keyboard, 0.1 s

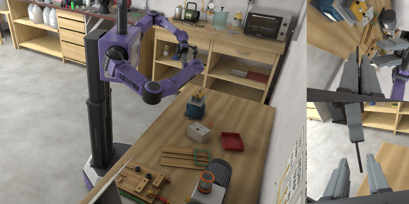R 246 642 1453, -9 42 90, 100 0 10, 29. L 242 649 1535, 5 58 -82, 5 -82 -58, 8. Base. Camera 934, 3 53 85, 100 -6 0

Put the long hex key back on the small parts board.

R> a1 f4 w10 L> x8
